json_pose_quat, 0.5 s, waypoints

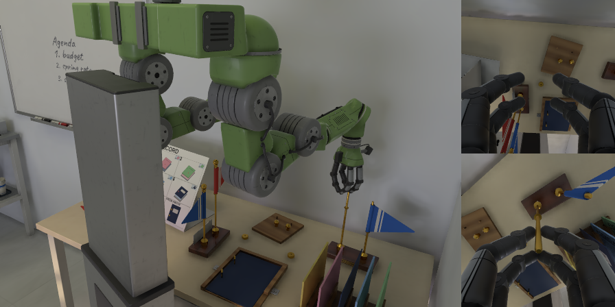R 584 -157 268, 0 -1 -100, -26 -97 1, 5, tips 18 -10 147, 18 11 148, -18 6 147, -18 -8 146. L 547 195 334, 0 0 -100, 35 -94 0, 34, tips 18 25 147, 18 -25 146, -18 -25 146, -18 25 146. Base. Camera -428 -737 815, 62 70 -36, 75 -66 2
{"right": {"position": [0.584, -0.157, 0.268], "rotation": [0.005, 0.992, -0.129, 0.000], "gripper": 0.005, "thumb": [0.018, -0.010, 0.147], "index": [0.018, 0.011, 0.148], "middle": [-0.018, 0.006, 0.147], "ring": [-0.018, -0.008, 0.146]}, "left": {"position": [0.547, 0.195, 0.334], "rotation": [0.000, 0.984, 0.180, 0.000], "gripper": 0.034, "thumb": [0.018, 0.025, 0.147], "index": [0.018, -0.025, 0.146], "middle": [-0.018, -0.025, 0.146], "ring": [-0.018, 0.025, 0.146]}, "base": [0.000, 0.000, 0.000]}

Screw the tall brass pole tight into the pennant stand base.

{"right": {"position": [0.587, -0.171, 0.268], "rotation": [0.004, 0.960, 0.282, 0.001], "gripper": 0.017, "thumb": [0.018, -0.017, 0.147], "index": [0.018, 0.017, 0.147], "middle": [-0.018, 0.016, 0.147], "ring": [-0.018, -0.015, 0.146]}, "left": {"position": [0.547, 0.195, 0.333], "gripper": 0.035, "index": [0.018, -0.025, 0.147], "middle": [-0.018, -0.025, 0.147], "ring": [-0.018, 0.025, 0.147]}}
